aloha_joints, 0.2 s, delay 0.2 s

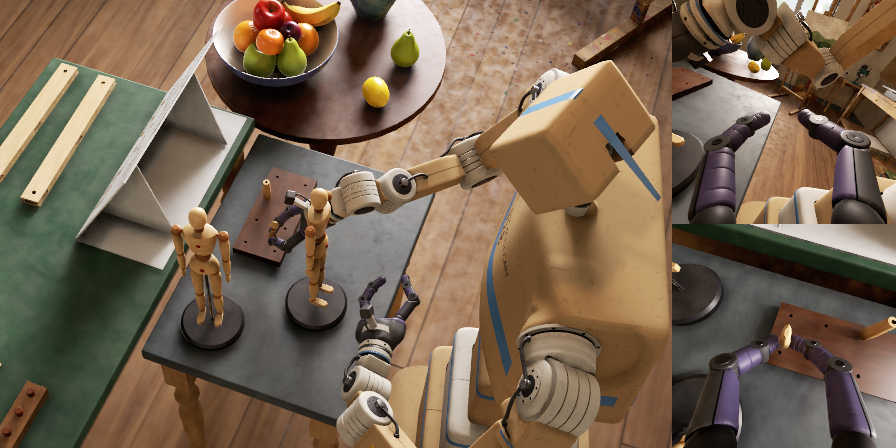R joints 21 14 -38 100 11 -71 116, 522 -175 812, 70 2 -72, 6 -100 3, 7, tips 0 -12 145, 0 12 146. L joints 27 27 -56 98 -39 19 142, 277 -55 888, -9 -99 -8, -91 5 41, 29, tips 0 23 146, 0 -23 147. Torso joints 476. Base. Camera 292 918 2464, 6 -57 -82, -99 -14 3
[0.474, 0.469, -0.974, 1.713, -0.689, 0.325, 2.480, 0.23, 0.000, 0.023, 0.146, 0.000, -0.023, 0.147, 0.371, 0.253, -0.669, 1.754, 0.197, -1.245, 2.025, 0.06, 0.000, -0.012, 0.145, 0.000, 0.012, 0.146, 0.476, 0.000, 0.000, 0.000]

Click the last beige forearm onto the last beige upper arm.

[0.475, 0.468, -0.974, 1.709, -0.689, 0.326, 2.478, 0.24, 0.000, 0.023, 0.146, 0.000, -0.023, 0.147, 0.319, 0.496, -0.562, 1.694, -0.189, -0.656, 2.054, 0.00, 0.000, 0.011, 0.132, 0.000, -0.023, 0.124, 0.476, 0.000, 0.000, 0.000]
